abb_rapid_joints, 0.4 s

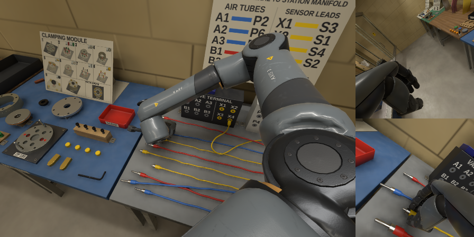R joints 74 64 -97 109 -135 78 -48, 498 -238 17, 8 4 -100, 57 -82 1, 13, tips 16 30 124, 25 59 125, 6 61 124, -13 40 66. L joints 117 146 -66 109 -94 110 -155, 244 525 510, 1 1 -100, -68 -73 -1, 22, tips 16 -28 124, 25 -66 124, 6 -66 124, -13 -40 66. Torso joints 719. Base. Head -35 48. Camera 113 -44 613, 55 -38 -74, -57 -82 0
T_ROB_R: MoveAbsJ [73.6,64.4,-97.4,109.0,-134.8,78.3,-48.2], vmax, fine, tool0;
T_ROB_R: g_MoveTo 13.1;
T_ROB_R: Set_thumb [16.4,30.4,124.2];
T_ROB_R: Set_index [24.6,59.0,125.1];
T_ROB_R: Set_middle [5.6,61.2,124.4];
T_ROB_R: Set_ring [-13.1,40.2,66.5];
T_ROB_L: MoveAbsJ [117.3,146.2,-66.3,109.3,-93.9,110.5,-154.7], vmax, fine, tool0;
T_ROB_L: g_MoveTo 21.9;
T_ROB_L: Set_thumb [16.3,-27.7,123.6];
T_ROB_L: Set_index [25.3,-66.1,124.4];
T_ROB_L: Set_middle [5.6,-66.2,124.5];
T_ROB_L: Set_ring [-13.1,-40.2,66.3];
Set_torso [719.5];
Set_base [0.0,0.0,0.0];
Set_head [-34.9,48.1];

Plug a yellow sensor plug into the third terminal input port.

T_ROB_R: MoveAbsJ [73.2,63.9,-97.6,108.5,-135.1,78.1,-47.9], vmax, fine, tool0;
T_ROB_R: g_MoveTo 0.0;
T_ROB_R: Set_thumb [18.2,46.3,119.3];
T_ROB_R: Set_index [23.9,50.1,122.6];
T_ROB_R: Set_middle [5.6,55.1,122.5];
T_ROB_R: Set_ring [-13.1,40.2,65.5];
T_ROB_L: MoveAbsJ [117.2,145.9,-66.3,109.2,-94.0,110.5,-154.6], vmax, fine, tool0;
T_ROB_L: g_MoveTo 22.2;
T_ROB_L: Set_thumb [16.4,-27.5,123.6];
T_ROB_L: Set_index [24.8,-66.3,124.5];
T_ROB_L: Set_middle [5.6,-65.9,124.6];
T_ROB_L: Set_ring [-13.1,-39.9,65.5];
